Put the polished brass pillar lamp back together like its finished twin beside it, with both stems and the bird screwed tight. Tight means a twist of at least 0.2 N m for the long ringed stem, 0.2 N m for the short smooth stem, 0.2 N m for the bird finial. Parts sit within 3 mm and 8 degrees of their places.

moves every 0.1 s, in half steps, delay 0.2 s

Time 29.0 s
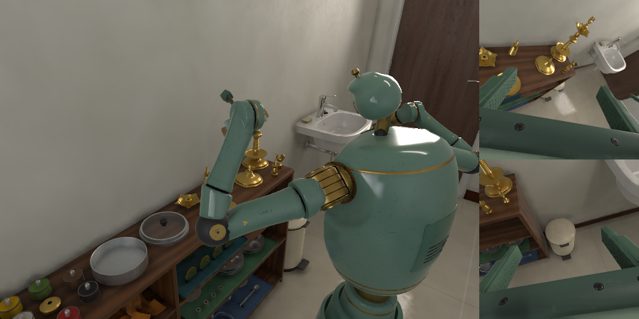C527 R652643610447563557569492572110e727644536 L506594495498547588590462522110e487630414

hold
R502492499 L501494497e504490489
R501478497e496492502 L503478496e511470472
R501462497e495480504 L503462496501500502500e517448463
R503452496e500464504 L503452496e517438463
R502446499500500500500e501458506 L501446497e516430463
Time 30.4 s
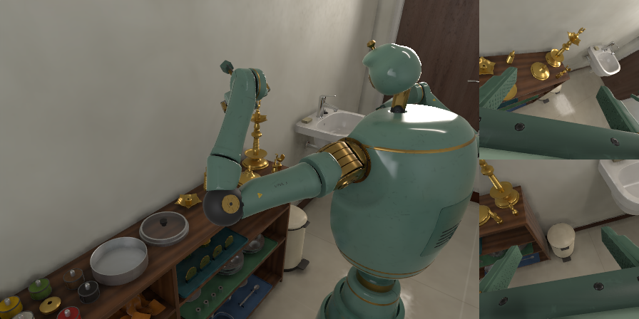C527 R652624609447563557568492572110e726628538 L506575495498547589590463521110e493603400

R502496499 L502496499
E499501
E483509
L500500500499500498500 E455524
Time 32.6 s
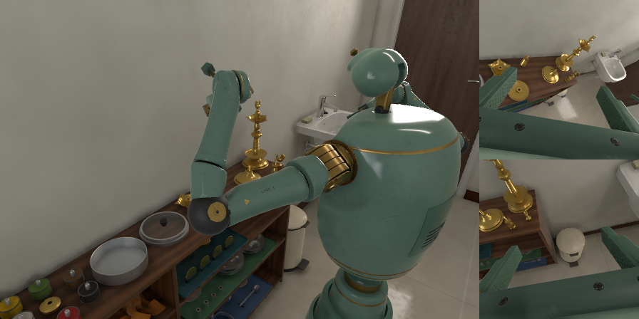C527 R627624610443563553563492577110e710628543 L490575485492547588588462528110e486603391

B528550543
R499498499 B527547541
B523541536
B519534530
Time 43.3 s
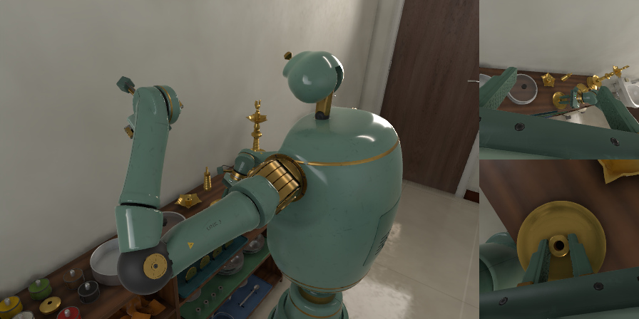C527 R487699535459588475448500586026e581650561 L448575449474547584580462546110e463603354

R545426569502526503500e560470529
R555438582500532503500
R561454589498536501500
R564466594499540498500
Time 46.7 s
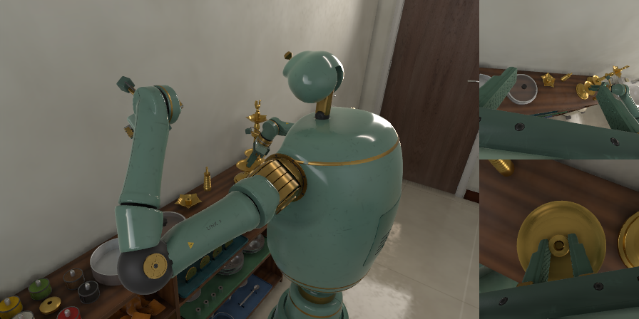C527 R513684596453588501503500600026e608633573 L448575449474547584580462546110e463603354

R500518500
R500518500
R502516499
R502512499502500499524
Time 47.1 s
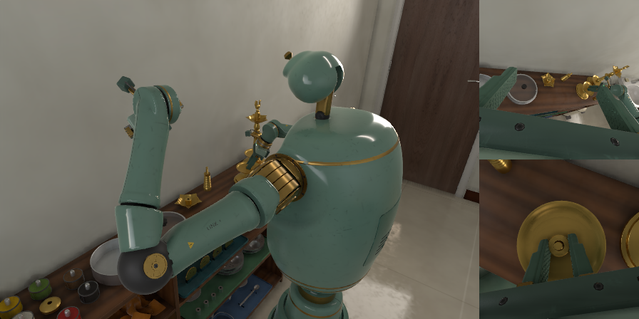C527 R513687596453588501502500600026e608635572 L448575449474547584580462546110e463603354

hold
R500504500500498500500
hold
hold
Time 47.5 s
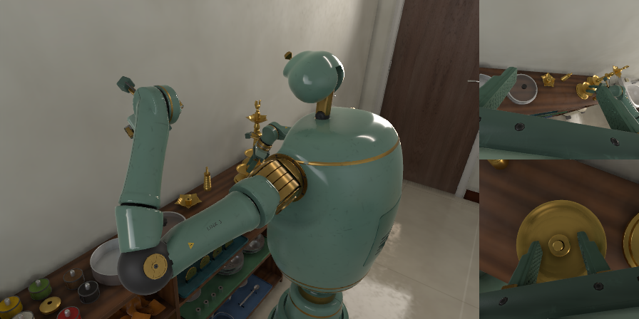C527 R513689596453588502502499600050e608636571 L448575449474547584580462546110e463603354

hold
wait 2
R509486498
R513470497502498499500
R505466494508486497500
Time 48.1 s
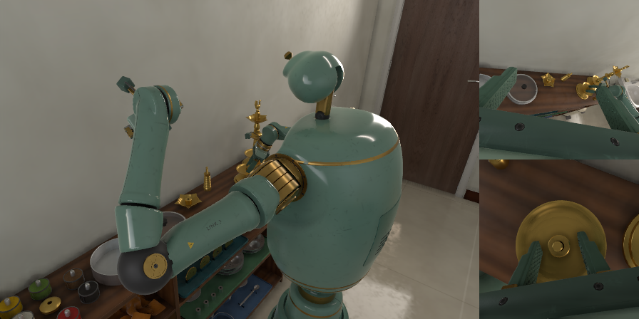C527 R513689596453588501502499600050e607636571 L448575449474547584580462546110e463603354

R490470487516474495500
R474474482524460492500
R462476476530450490506
R456476476532444489500
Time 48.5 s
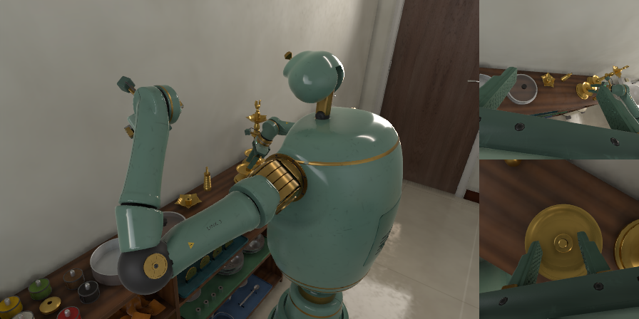C527 R513682594455589503487490599050e608632573 L448575449474547584580462546110e463603354

R453478475532442489500
R452480474530442487500
R452482474529442485500e439490506
R451482475529440485500
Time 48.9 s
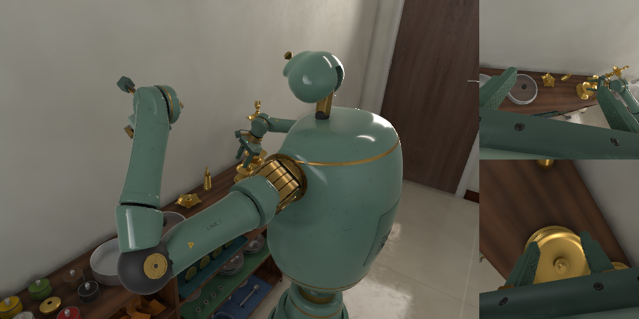C527 R503678589461592507446471579056e598629576 L448575449474547584580462546110e463603354

R451484475529440485500
R452484476528442484500
R452486474525440483500
R452486474524440482500
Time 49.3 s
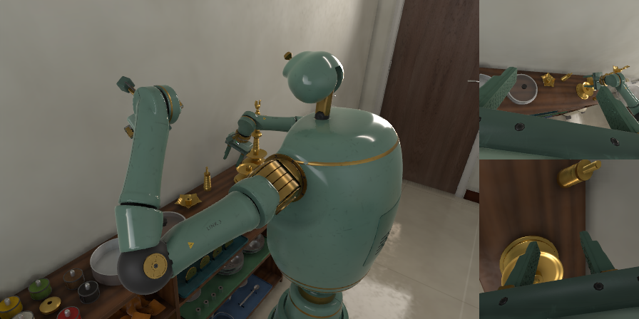C527 R492674583467594511414466538056e584626577 L448575449474547584580462546110e463603354

R452488476524440482500
R452490476523440480500
R452492476521440479500
R454496480520442480500
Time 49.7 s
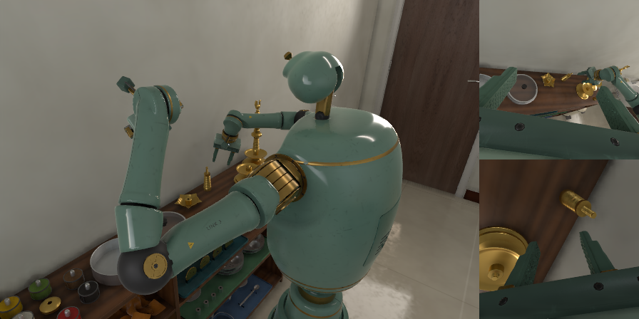C527 R481672578475596515404476489056e569619576 L448575449474547584580462546110e463603354

R458500482517446479500
R469502486512458483500
R478502491509472488500
R489500496504486495500
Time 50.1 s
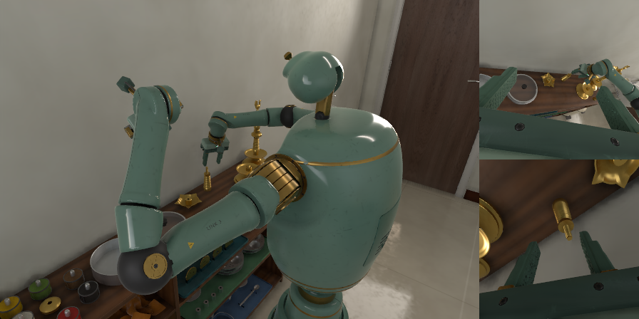C527 R471671573483597520415496447056e554613571 L448575449474547584580462546110e463603354

hold
hold
hold
R498518501
R496540505
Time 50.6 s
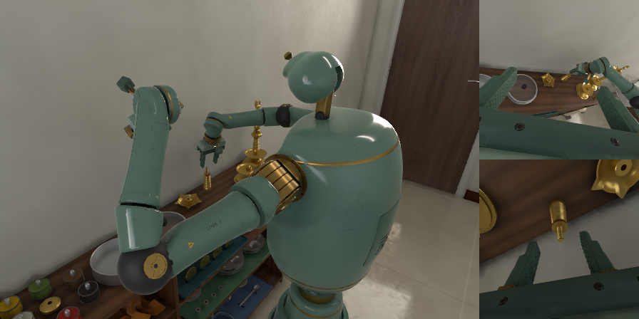C527 R469672573485597520421500439056e549611569 L448575449474547584580462546110e463603354

R493560508
R491570512
R491562512
R493548510
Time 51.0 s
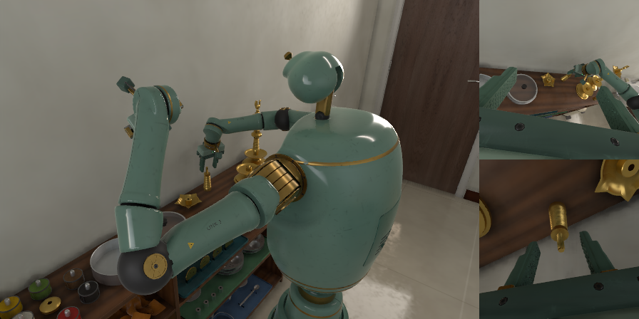C527 R468680574485597520421500439056e548615567 L448575449474547584580462546110e463603354

R496536508
R496524505501500502460e493504490
R497512502501500502460
R500502500501502502462
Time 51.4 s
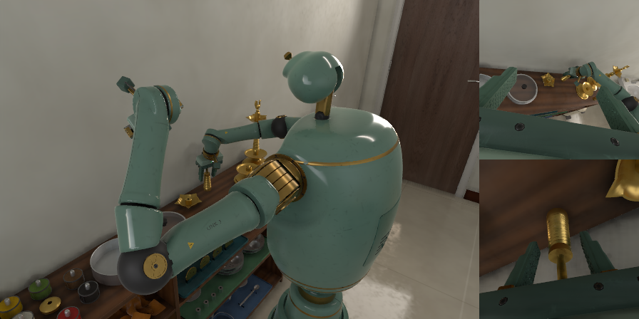C527 R466692576485597520420500439056e545621562 L448575449474547584580462546110e463603354

hold
hold
hold
hold
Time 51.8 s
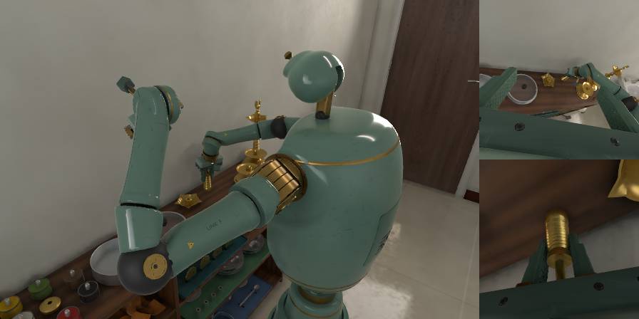C527 R466693576484596521420500440027e545621562 L448575449474547584580462546110e463603355

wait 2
R503484500
R507464502
R524440512500502500500
R549428521500504500500
R567430532500508500500
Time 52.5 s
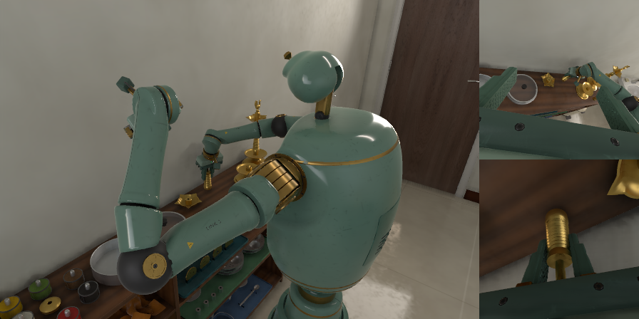C527 R466690577484596521420500440027e546619564 L448575450474547584580462546110e463603355

R582438538500510500500
R589448540500510500500
R591458544500510500500
R589468540499508498500
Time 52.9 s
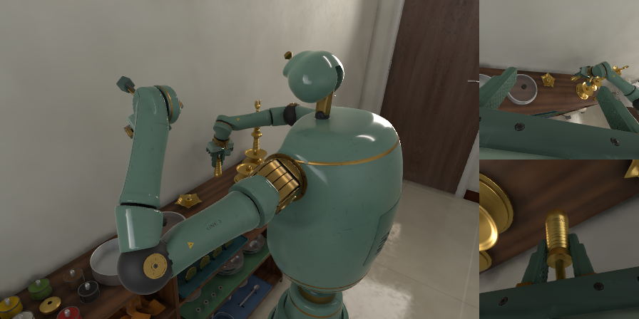C527 R480676583485596522417500444027e560611575 L448575449474547584580462546110e463603355

R582476538500508500500
R563482530502508499500
R542488518
R519492508500502500500
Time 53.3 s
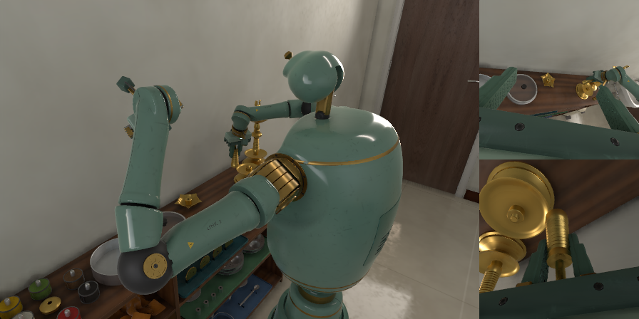C527 R499669592486596523414500450027e579606581 L448575449474547584580462546110e463603355

R507496502
hold
hold
R519496505
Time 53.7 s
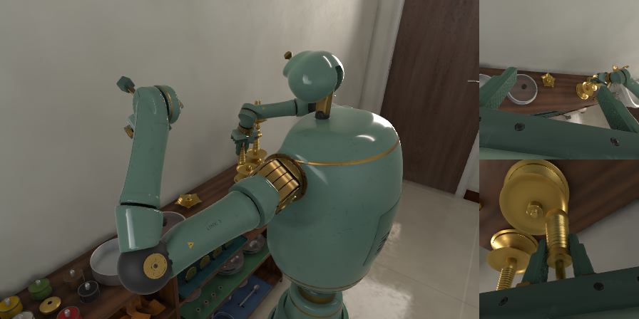C527 R504668595487596523412500452027e584605582 L448575449474547584580462546110e463603355

R537498509
R543506510
R537510509
R522510506
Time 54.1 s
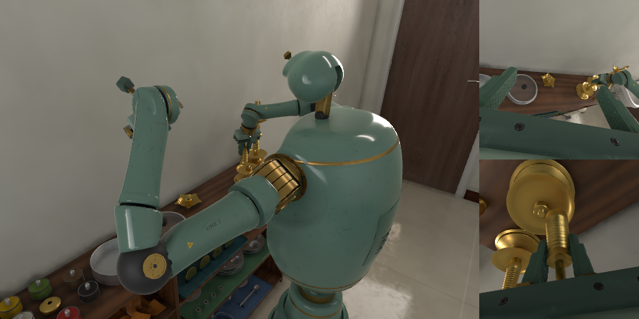C527 R508669596487596523412500452027e588605582 L448575449474547584580462546110e463603355

R507508500
R500510497
R500510500
R502504499
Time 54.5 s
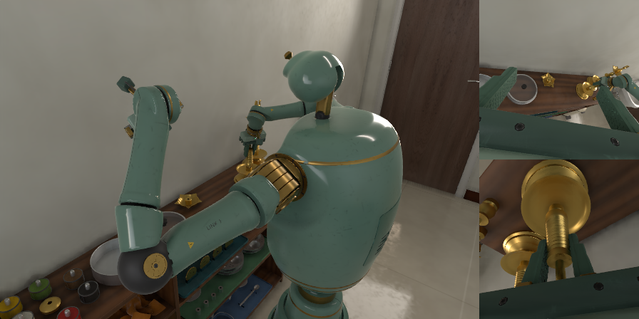C527 R514672597487596523412500452027e593606582 L448575449474547584580462546110e463603355

hold
R503502498
hold
R504504499500500500529
hold
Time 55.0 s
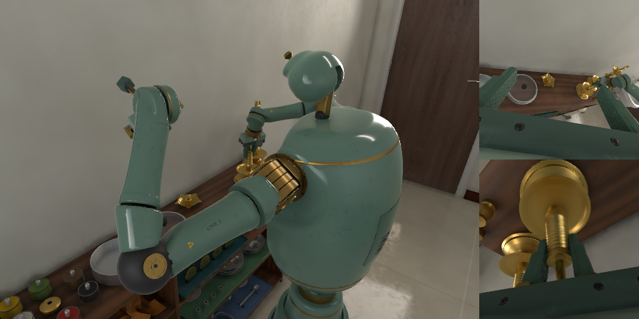C527 R513673597487596524412500452027e592606582 L448575449474547584580462546110e463603355

hold
hold
R499500498499500498500
R500496497487500493500
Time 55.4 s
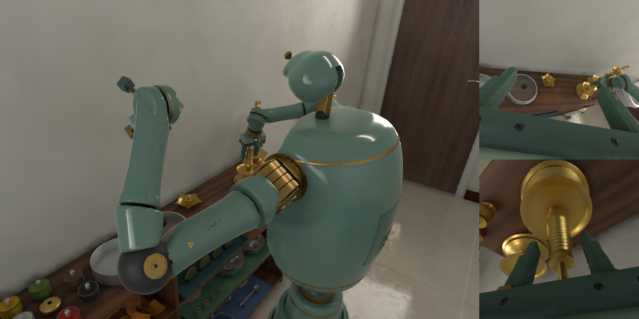C527 R514673597487596524412500452056e592607582 L448575449474547584580462546110e463603355

R504492495475500487500
R505490494469500483500
R502488493471500485460
R501492494483502491460
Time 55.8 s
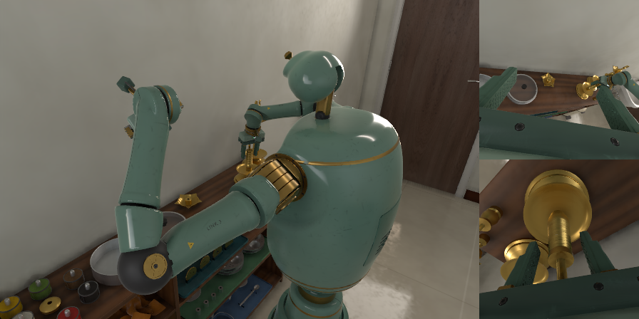C527 R514673597494599511412500452056e590606582 L448575449474547584580462546110e463603355

R502496499495502496460
R504498499499502498490
R502498499500502500490
R502498499500500500490
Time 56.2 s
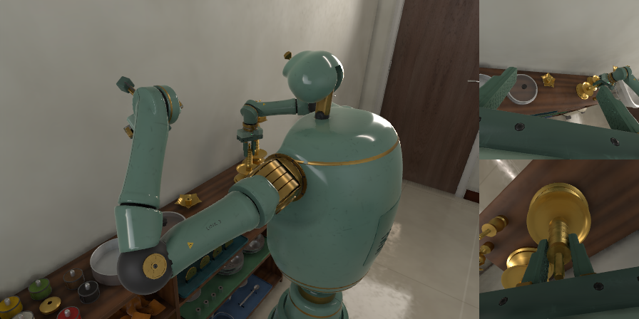C527 R514671596500600500412500452027e585605582 L448575449474547584580462546110e463603355

hold
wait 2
R503498500500550500500e504514499
R503498500501600502500
R503498500501614502500
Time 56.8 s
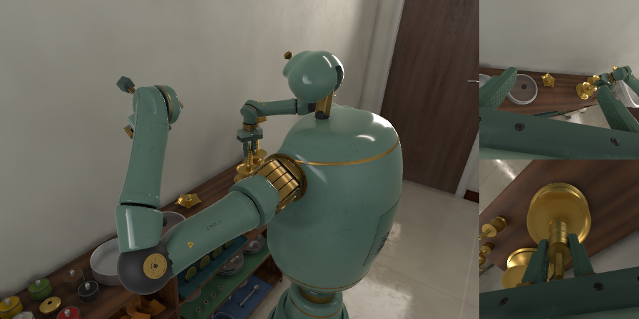C527 R514671596500600500409500458027e585605582 L448575449474547584580462546110e463603355

R502498499500616500500
R502498499500616503500
R503498500500618503500
R503498500501618502500
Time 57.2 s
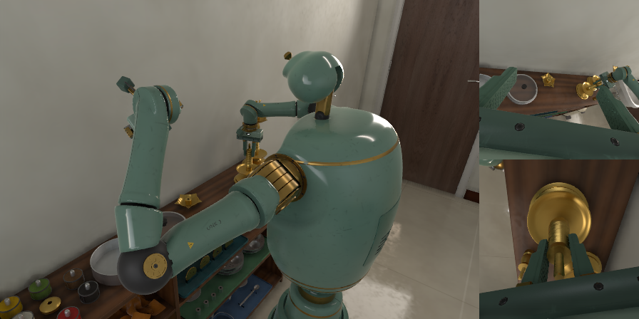C527 R514671596501600500410501543027e585608582 L448575449474547584580462546110e463603354

R503498500501616502500
R503498500501614502500
R503498500501616502500
R503498500501616502500
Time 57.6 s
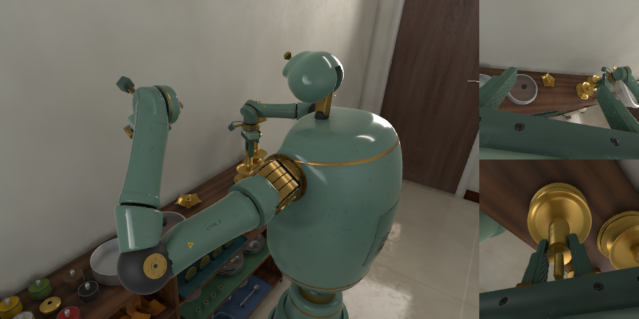C527 R514671596501600500477500597027e585612581 L448575449474547584580462546110e463603354

R503498500501616502500e501524494
R503498500501618502500
R503498500501616502500
R503498500501616502500
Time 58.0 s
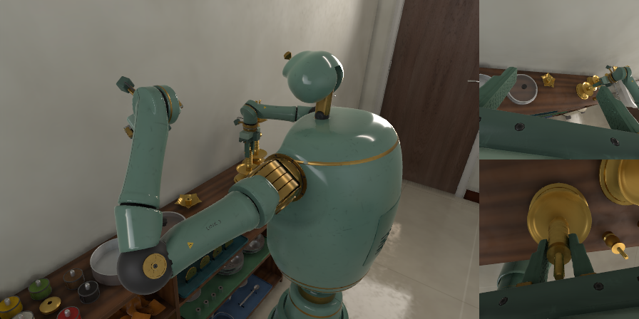C527 R514672596500600500562500578027e585616580 L448575449474547584580462546110e463603354

R503498500501616502500e500510497
R503498500501616502500e501500502
R503498500500616503500e502496503
R503498500500616503500
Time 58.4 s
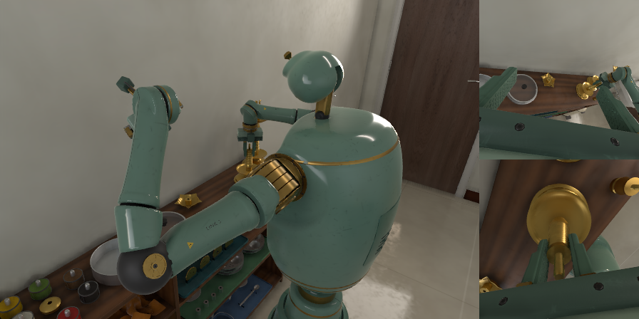C527 R514672596501600500600499500027e585619579 L448575449474547584580462546110e463603355

R503498500500616503500e503502500
R503498500501616502500e503496500
R503498500501618502500e503500500
R503498500501616502500e503498500
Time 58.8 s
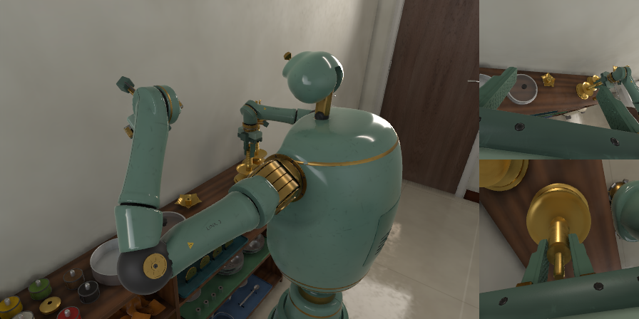C527 R514672596501600500562499422027e585619579 L448575449474547584580462546110e463603354

R503498500501608502512
R503498500501566502500
R503498500501512502500
R500498500500450500500
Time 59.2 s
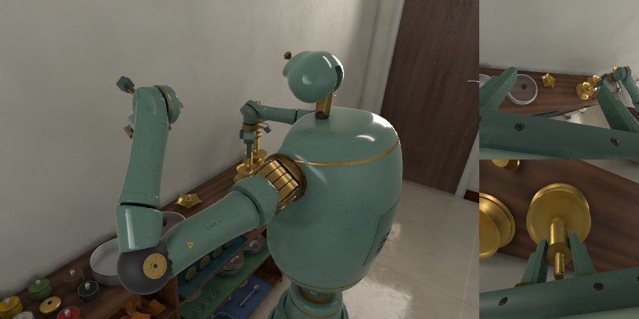C527 R514672596501600500485500401039e585620579 L448575449474547584580462546110e463603354

R500500500502404499500
R500500500502386499500
R502498499500384500500
R502498499500384500500
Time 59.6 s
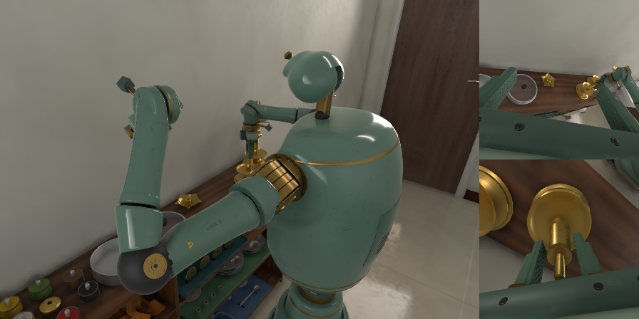C527 R514672596501600500531500405039e585618580 L448575449474547584580462546110e463603355

R500498500500384500500
R500498500500384500500
R500498500500386500500
R500500500502384499500
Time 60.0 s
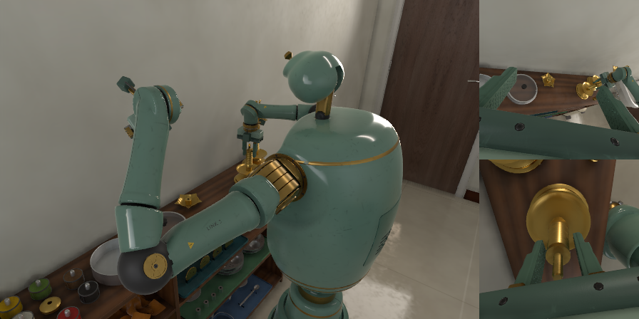C527 R514672596500600500594500465039e585614581 L448575449474547584580462546110e463603355

R500500500502382499500
R502498499500384500500
R502498499500384500500
R500500500500384500500
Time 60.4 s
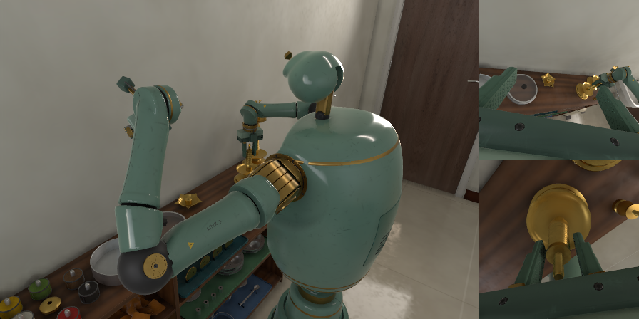C527 R514672596500600500586499552039e585610581 L448575449474547584580462546110e463603355

R500498500500384500500
R500498500500384500500
R502500499500384500500
R502498499502384499500
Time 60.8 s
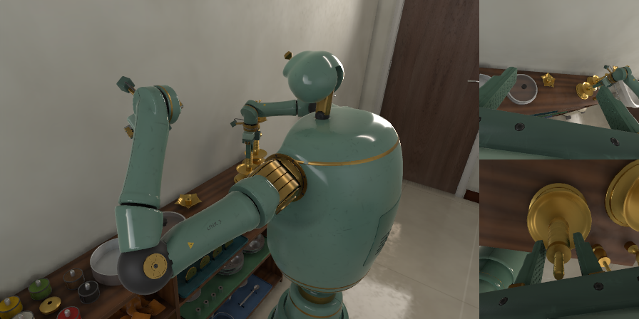C527 R514672596500600500513500599039e585606582 L448575449474547584580462546110e463603355

R500498500502384499500
R500498500500384500500
R500500500499384498500
R502500499499384498500
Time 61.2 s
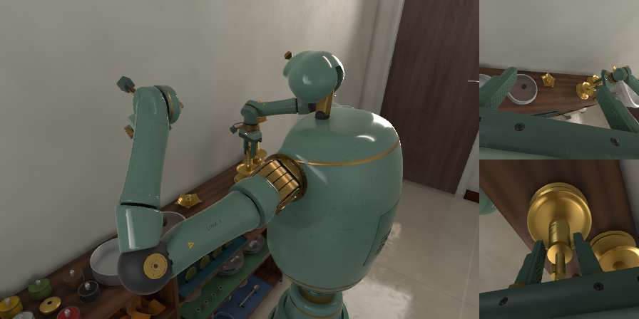C527 R514672596500600501430500572039e585603582 L448575449474547584580462546110e463603355

R500498500500384500500
R500498500500384500500
R500498500502392499476
R502500499502434499500
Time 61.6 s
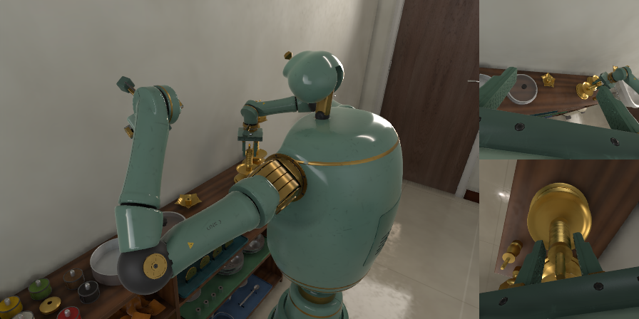C527 R514672596500600500400500491039e584601582 L448575449474547584580462546110e463603355

R502500499500490500500
R502500499500550500500
R502500499500596500500
R502500499498614501500
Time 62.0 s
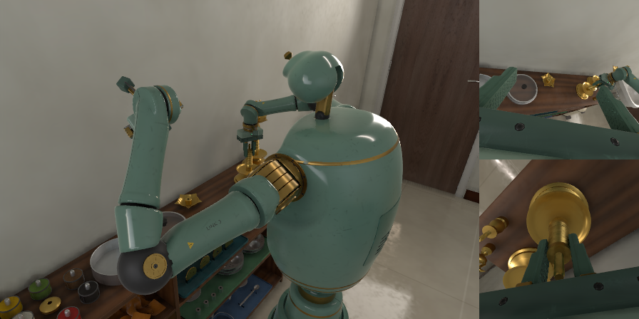C527 R514671596500600500409500460027e584599582 L448575449474547584580462546110e463603355

R502500499498616501500
R502500499498616501500
R502500499500616503500
R502500499501616502500
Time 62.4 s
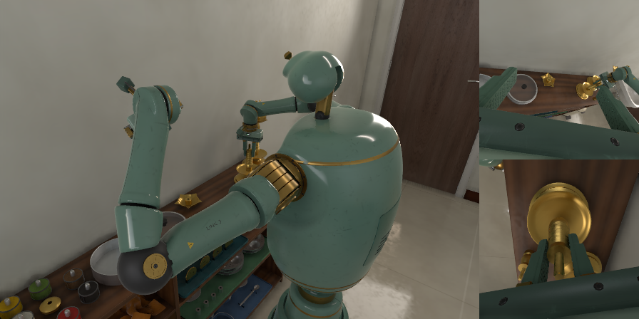C527 R514672596501600500410501543027e584602582 L448575449474547584580462546110e463603355

R503500500501616502500
R503500500501616502500
R503500500501616502500
R503500500501616502500
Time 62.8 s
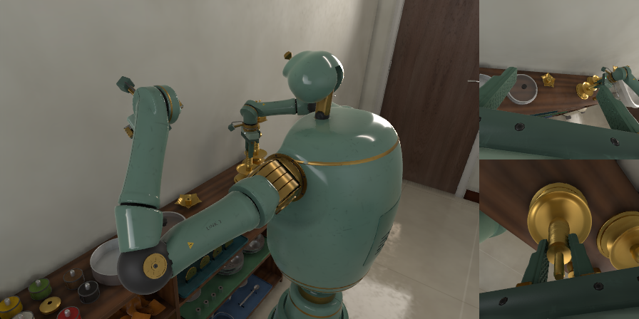C527 R514672596501600500478500597027e584604582 L448575449474547584580462546110e463603354

R503500500501616502500
R503500500501616502500
R503500500500616500500
R503500500500616500500
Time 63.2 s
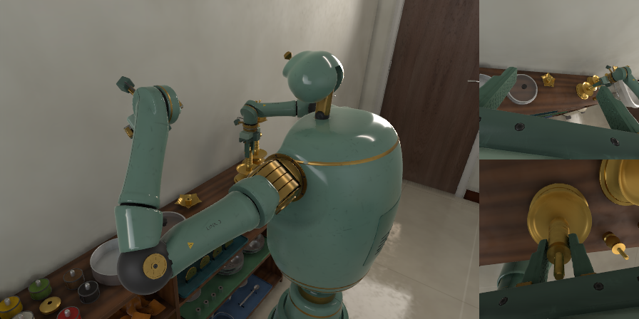C527 R514672596500600500562500578027e585608582 L448575449474547584580462546110e463603354

R503500500500616500500
R503500500501616502500
R503500500501616502500
R503500500500618503500
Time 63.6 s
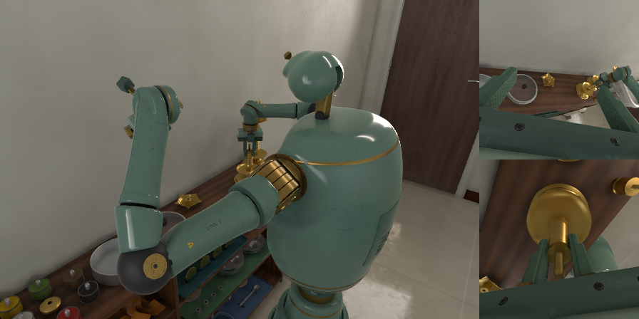C527 R514672596500600500600500500027e585611581 L448575449474547584580462546110e463603354

R503500500500618503500
R503500500500616503500
R503500500500616503500
R503500500501616502500
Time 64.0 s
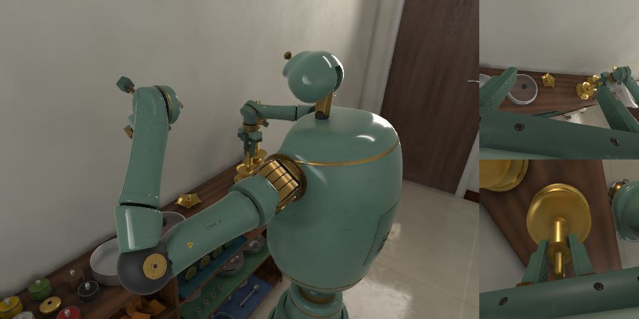C527 R514672596501600500562500422027e585615581 L448575449474547584580462546110e463603354

R503500500501608502500
R503498500501566502500
R503498500500522500500
hold
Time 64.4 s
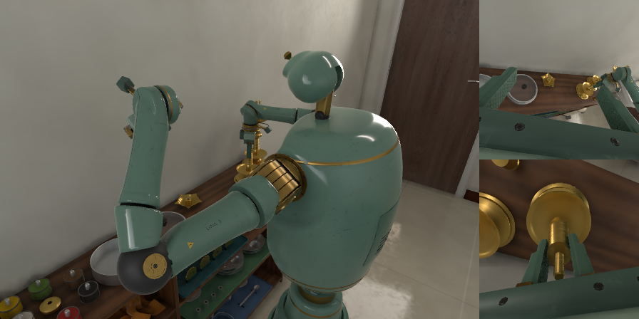C527 R514672596500600500486500401027e585619580 L448575449474547584580462546110e463603354

hold
R503498500500498500512
R503498500500488500500
R503498500500448500500
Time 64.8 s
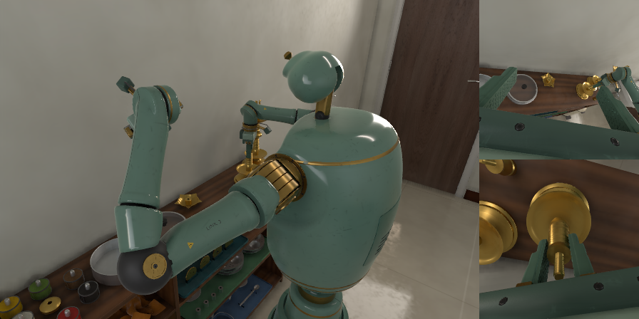C527 R514672596500600500481500402027e585619579 L448575449474547584580462546110e463603355

R502500499500404500500
R500498500502386499500
R500498500502384499500
R500498500500384500500
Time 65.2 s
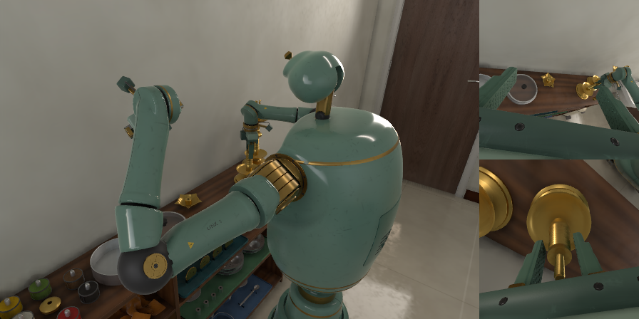C527 R515672596500600500531500405039e585617580 L448575449474547584580462546110e463603355

R500500500500384500500
R500500500500384500500
R502498499500384500500
R500498500500384500500
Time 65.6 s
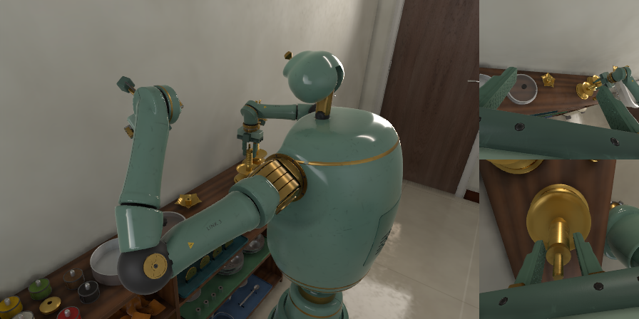C527 R514672596500600500594500465039e585613581 L448575449474547584580462546110e463603355

R500498500500384500500
R502500499500384500500
R500500500502384499500
R500498500502384499500
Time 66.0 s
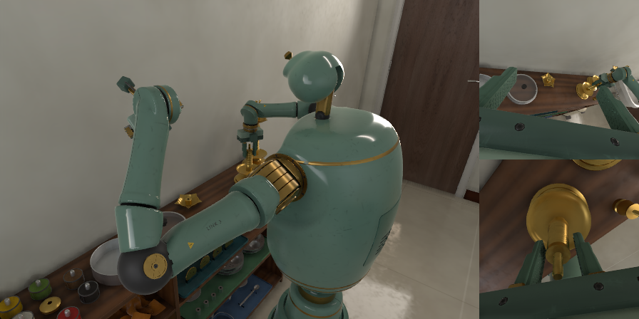C527 R514672596500600500586500551039e585609582 L448575449474547584580462546110e463603355

R500498497500384500500
R500498500500384500500
R500498500500384500500
R500500500500384500500
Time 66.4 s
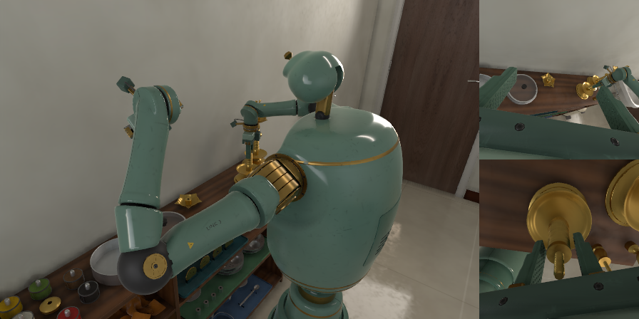C527 R514672596500600500513500599039e585606582 L448575449474547584580462546110e463603355

R500498500500384500500
R502498499500384500500
R502498499502384499500
R500500500502384499500
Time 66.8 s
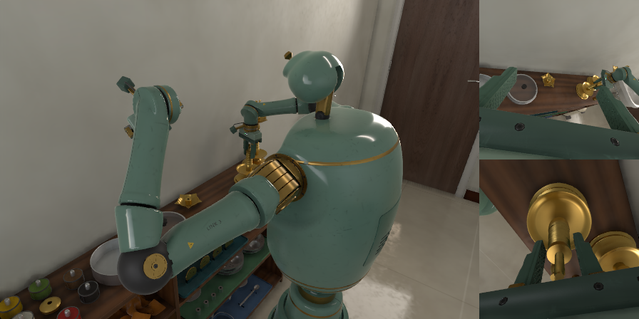C527 R514672596500600500431500572039e585603582 L448575449474547584580462546110e463603355

R500500500499384498500
R500500500499384498500
R500498500500392500476
R502498499502434499500
